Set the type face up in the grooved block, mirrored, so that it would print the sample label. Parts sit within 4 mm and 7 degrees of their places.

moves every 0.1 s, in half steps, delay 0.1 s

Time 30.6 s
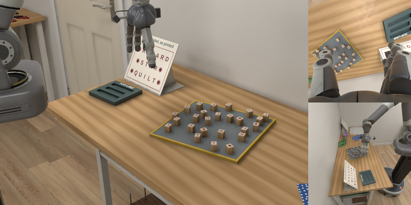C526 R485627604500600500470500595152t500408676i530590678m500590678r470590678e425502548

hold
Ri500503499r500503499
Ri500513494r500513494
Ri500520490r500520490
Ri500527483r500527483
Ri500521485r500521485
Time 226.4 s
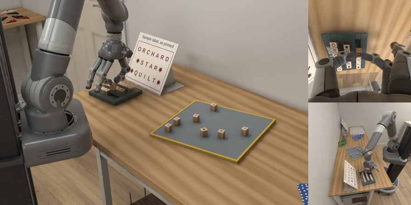C526 R448671645489599489430484431011t500480658i530596676m500515660r470594676e443544574

R497506500
R498502501
hold
hold
R492514509497500505500
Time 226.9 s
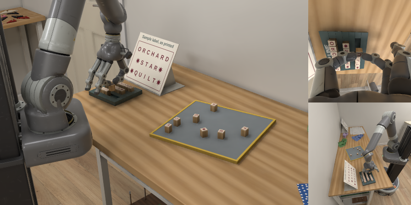C526 R448672645489599489430484430011t500480658i530596676m500515660r470594676e443544575

R485528517492500509500
R491528515
R497520505
R500510500
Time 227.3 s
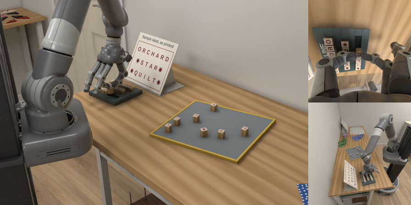C526 R446677648485598485431478431011t500480658i530596676m500515660r470594676e447549581

R501506502
R502504503
R501502502503500498500
R499504498508500491500
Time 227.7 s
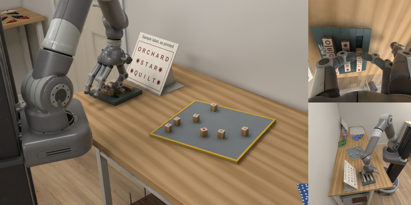C526 R446678648485598485431479431011t500480658i530596676m500515660r470594676e448549582

R493506495514500486500t500506497i500499500
R492506493517500483500
R493508495514500486500
R495506497508500491500
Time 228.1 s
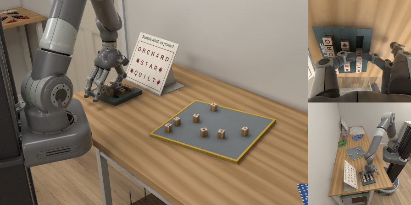C526 R445680648494600494430492429011t500481658i530594676m500515661r470594676e443545578

R499502498503500498500
hold
hold
Rt500504498m500493497
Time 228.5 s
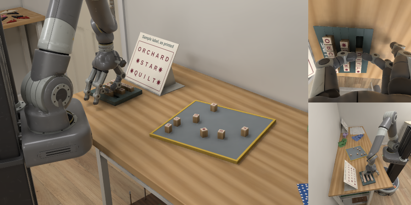C526 R445680647498600498430497429011t500481658i530594676m500515661r470594676e441544577

Rt500501499m500498499
Rt500499500m500501500
Rt500498500m500502500
R500500500t500496500m500504500
Rt500495500m500505500
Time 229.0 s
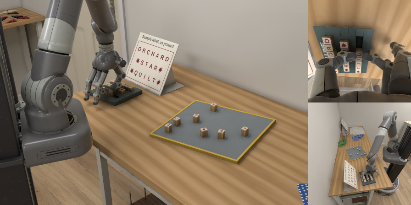C526 R445680647498600498430497429014t500479657i530594676m500517661r470594676e441544577

Ri500502499m500504500r500502499
Rt500496501
R500498500t500497501
R500488500
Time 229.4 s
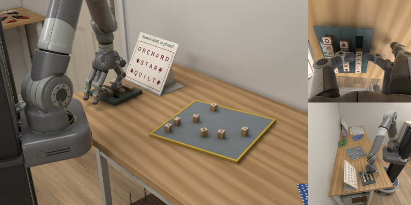C526 R445680647498600498430497429021t500476657i530596676m500521661r470595675e441544576

R500476500
R500464500t500502500i500513493r500513494
R502460499i500517491r500520489
R511470491500510500500i500516490m500500499
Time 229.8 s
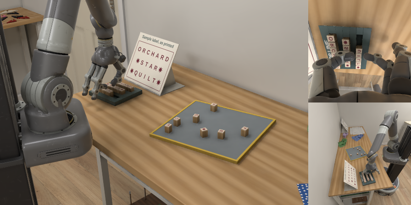C526 R445674647498600498430497429022t500475658i530603672m500521661r470603672e439542574

R525482483500524500500i500515489r500515489
R548488467498544501500t500501500i500512491r500511491
R567490452498562501500i500509493r500508493
R579492442500576500500i500504496
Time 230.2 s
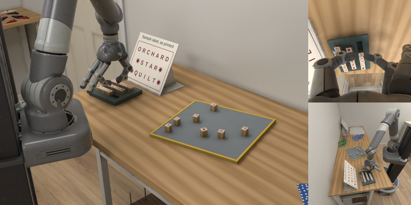C526 R452670642497600499414496449020t500477658i530622659m500521660r470621660e438540568

R587494436500584500500i500502498r500502498
R590496436498586501500
R590498436498584501500
R590500436499584498500
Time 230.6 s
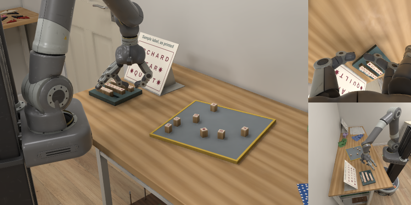C526 R474669626496600501402496520020t500477658i530625657m500521660r470624657e438537560

R588500434499584498500
R588500434500584500500
R590500436500584500500
R590500436499584498500
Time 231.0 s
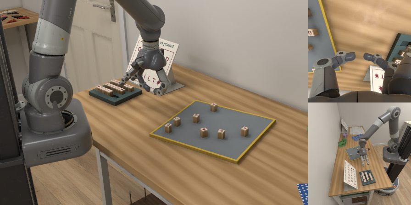C526 R494669611497600504435495576020t500477658i530625657m500521660r470624657e441537556

R588500437499584498500
R587500436500584500500e519508505
R587500436500584500500
R583502441499580498500
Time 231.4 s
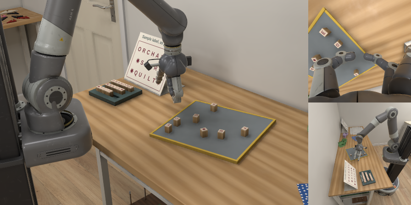C526 R513669597499600505496495600020t500477658i530625657m500521660r470624657e446539557

R579506445499572498500
R560510457499556498500
R542512469499540498500
R522512483500522497500
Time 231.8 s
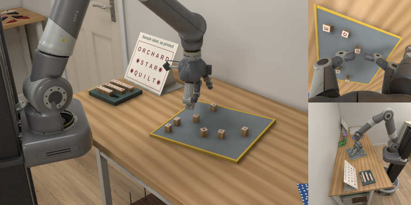C526 R527671587501600504541496591020t500477658i530625657m500521660r470624657e452542559

R509512493502510499500
hold
R501502502
hold
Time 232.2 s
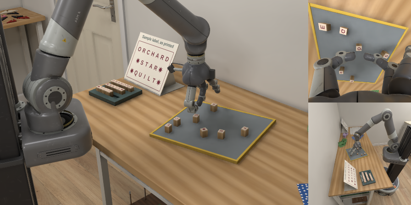C526 R529673586502600504545495589020t500477658i530625657m500521660r470624657e454542559

hold
R496518501
R494536502500502500500
R497536502
R498526501
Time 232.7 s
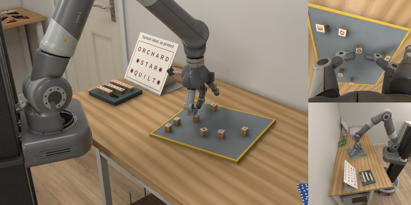C526 R528678587502600504545496589020t500477658i530625657m500521660r470624657e456544561

R497514500
R499508498t500504500m500496500
Rt500505500m500495500
R500500500m500495500
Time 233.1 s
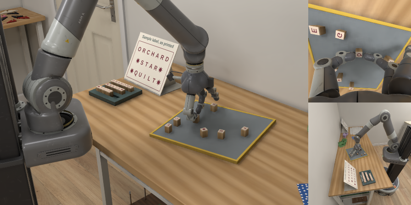C526 R528681587502600504545495589019t500478658i530625657m500520660r470624657e457545561

Rt500504500m500495500
Rt500499500m500499500
Rt500500498i500498502m500497498r500499502
Rt500502498i500493506m500495497r500496504
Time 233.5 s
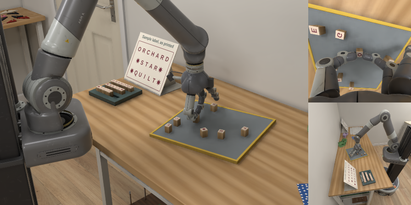C526 R528681587502600504545495589012t500481658i530625657m500516660r470624657e457545561

Ri500493506r500493506
R500498500t500504498i500492506m500495498r500493506
R500490500t500505498i500492506m500494497r500492506
R500478500i500492506m500493497r500492506
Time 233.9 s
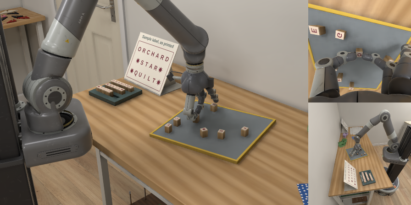C526 R528680587502600504545495589012t500480658i530616664m500515660r470618663e457545561

R500462500i500492505r500492506
R498452501500498500500i500492505m500492497r500492505
R489464506500490500500t500505497i500492505r500492505
R478480515500476500500i500492505r500494504
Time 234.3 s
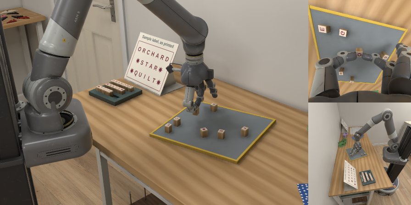C526 R527672587502600505544495590011t500480658i530607670m500515660r470607670e453542559

R458488531500456500500i500492504r500493504
R440488543502436499500r500496502
R428490550503424500500
R421494555504418502500i500497501r500498501
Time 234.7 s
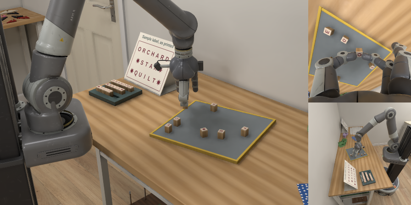C526 R514669596500600506498494600011t500481658i530597675m500515660r470600674e446539556

R420498557504416502500
R420500557504414502500
R421500558502414503500
R421500558502414503500
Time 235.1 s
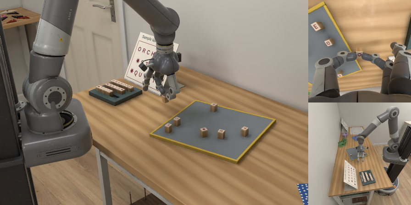C526 R497669609495600507436492577011t500480658i530595676m500515661r470599675e442537555

R419500559502416503500
R418500558501416504500
R418500558502414506500
R421500558502416506500e498506527
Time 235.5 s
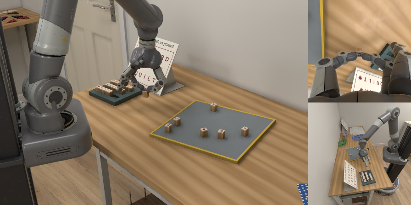C526 R478669622489599502403489521011t500480658i530595676m500515661r470599675e441538558

R419500559501416504500
R419500559498416504500
R424502556498420504500
R430506551501426504500
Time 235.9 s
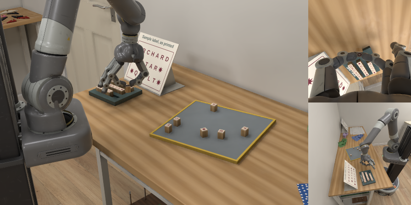C526 R463669634487599494407486465011t500480658i530595676m500515661r470599675e441539564

R443508541501442504500
R460510527500462503500
R478512515500478500500
R492512506500490500500
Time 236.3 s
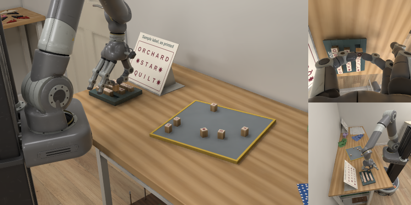C526 R451671642489599489430484431011t500480658i530595676m500515661r470599675e443543572

R497508502
hold
hold
hold
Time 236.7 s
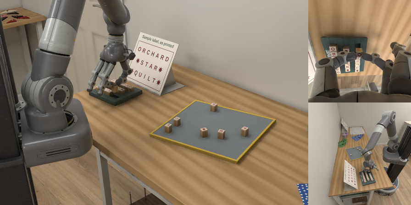C526 R451672642489599489430484430011t500480658i530595676m500515661r470599675e444543573

R495514509497500505500
R487528518492500509500
R488530514
R495520507498500501500
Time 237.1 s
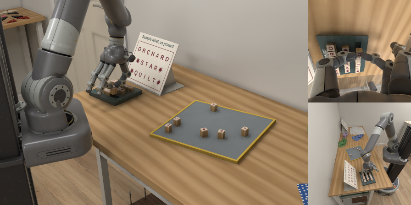C526 R449677645485598485431478431011t500480658i530595676m500515661r470599675e448547578

R499510498
R503506500
R504502502
R501500502503500498500
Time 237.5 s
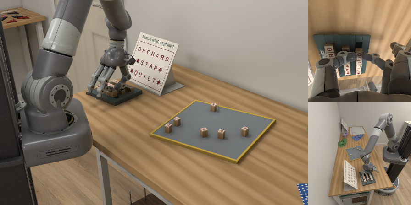C526 R449678645485598485431478431011t500480658i530595676m500515661r470599675e449548580

R499504498508500491500
R493508495514500486500t500506498m500492496r500499500
R492508496517500483500
R493506495514500486500
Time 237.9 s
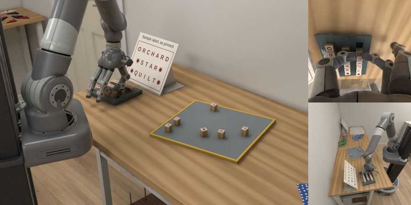C526 R448680645494600494430492429011t500481658i530595676m500515661r470598675e444545576

R496504495508500491500m500491495r500497501
R498504497503500498500
R499502498
hold
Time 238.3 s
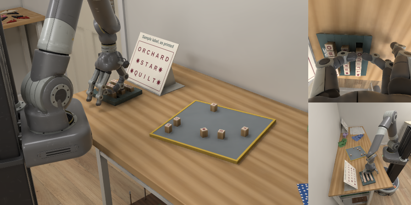C526 R448680644498600498430497429011t500481658i530595676m500515661r470595676e441543574

Rt500504498m500493496
Rt500501499m500498499
Rt500499500m500501500
Rt500498500m500503500
Rt500496500m500504500
Rt500495500m500505500
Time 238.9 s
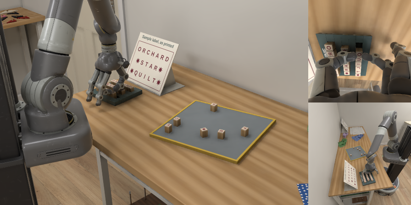C526 R448680644498600498430497429013t500480658i530595676m500517661r470595676e441543574

hold
Rt500496501
R501498502t500496501
R501488502
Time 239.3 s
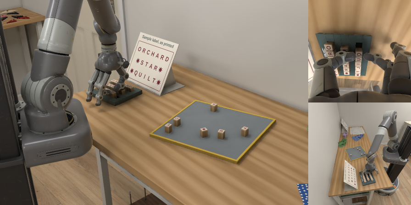C526 R448680644498600498430497429020t500477658i530595676m500521661r470595676e441543574

R500476500t500497501
R499464498t500501500i500512494r500512494
R502460499500502500500t500503500i500520489r500517491
R511470491498510501500i500520488r500519488
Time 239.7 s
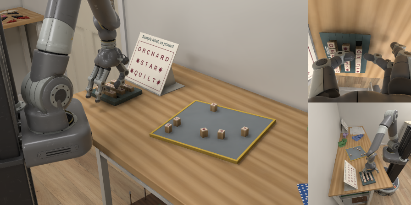C526 R448674644498600498430497429023t500475658i530602673m500521661r470601673e439541570

R521484481498524501500i500516489r500516489
R538490464500546500500i500511492r500513490
R554492446500564500500i500507494m500500499r500509493
R567490433500576500500
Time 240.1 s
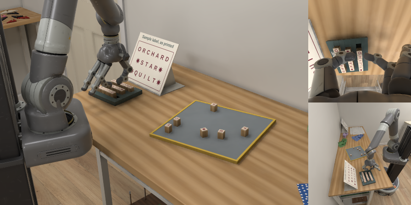C526 R454670638497600499413497450020t500477658i530622659m500521661r470621660e437538564

R572492430500584500500i500503497r500502498
R571496428498586501500i500504496
R572498427498586501500
R573500428499588498500
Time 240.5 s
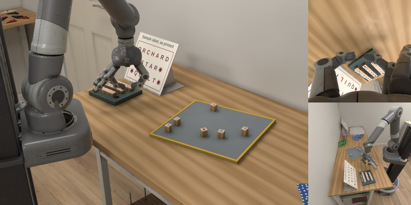C526 R470669622496600501401496513020t500477659i530622660m500521660r470624657e435536556

R573500428499586498500i500504496
R573500428500586500500
R573500428500586500500t500500499i500503497
R572500427497586500500
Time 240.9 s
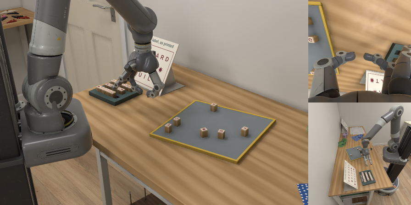C526 R486669606497600504432495573020t500477658i530622660m500521660r470624657e435535552

R571500428497586500500
R572500430500586500500
R573498428500586500500i500503497
R573500428499586498500e518504503
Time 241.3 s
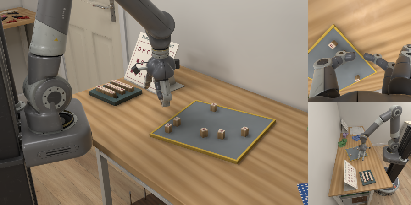C526 R502669590499600505492495600020t500477658i530621660m500521660r470624657e439535550

R572500430499586498500e521506507
R570500431499584498500i500503497
R571502428499584498500
R569504432499582498500
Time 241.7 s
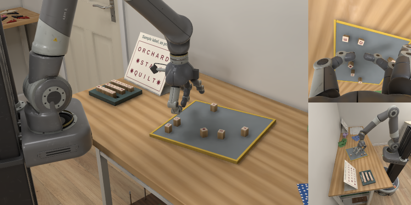C526 R516669576502600504549496587020t500477658i530620661m500521660r470624657e443537550

R562508440499576498500i500503497
R549510453499558498500
R535510467500540500500i500503497
R519510482500522497500i500503497
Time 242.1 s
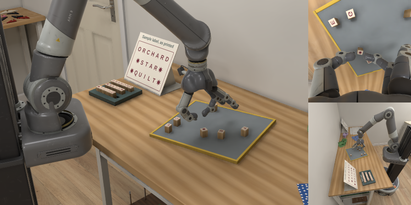C526 R531671562503600502590496543020t500477658i530618663m500521660r470624657e453540553

R508510494500508497500
R502506499499502498500
hold
Ri500506495
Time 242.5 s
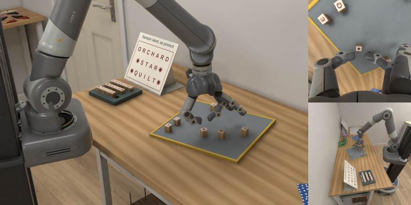C526 R533673560504600502593496536020t500477658i530616665m500521660r470624657e454541553

hold
R500502500
R500520503i500505496
R498536504i500505496
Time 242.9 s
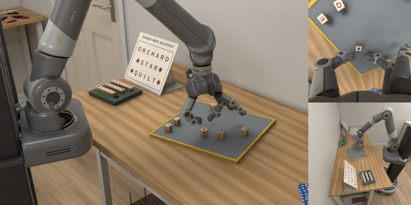C526 R533673560504600501593495537020t500477658i530618663m500521660r470624657e454541553

R498534504501502502500i500505496
R498524501i500504496
R497514500
R498508501t500504500i500502498m500496500
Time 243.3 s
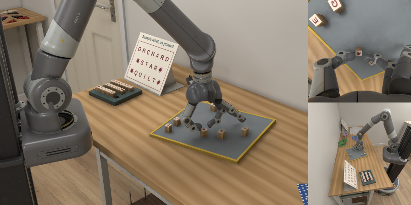C526 R532680561504600502593496536020t500477658i530622659m500521660r470624657e458543555

Rt500505500m500495500
hold
Rt500504500m500495500
Rt500500501m500499500
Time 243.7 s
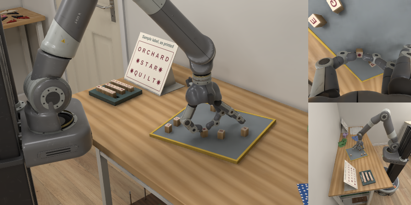C526 R532681561504600502593496536012t500481658i530621660m500517660r470624657e458544555

Rt500500499m500497498r500499501
Rt500502498i500499500m500495497r500494505
Rt500503497i500495504m500493496r500493506
R500498500i500492506r500492506
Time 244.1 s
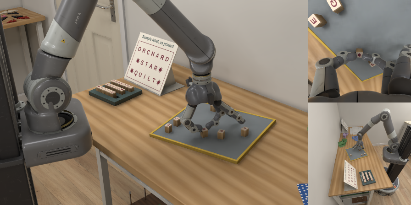C526 R532681561504600502593496536012t500480658i530619662m500516660r470621660e458544555

R502490499t500505498i500494504m500492497r500492506
R502478499i500496503m500493497r500492506
R500462500r500492505
R498454501500498500500t500505497i500501499r500492505
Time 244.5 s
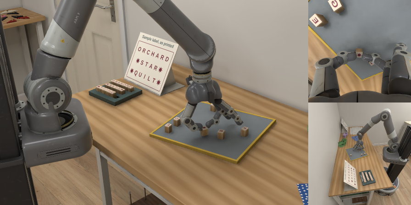C526 R532677561504600502593496536012t500480658i530607671m500516660r470612667e455542554

R492464509499488498500r500492505
R481482518500476500500r500492505
R465490533500456500500i500497502r500492504
R451490547502436499500i500495503r500494503
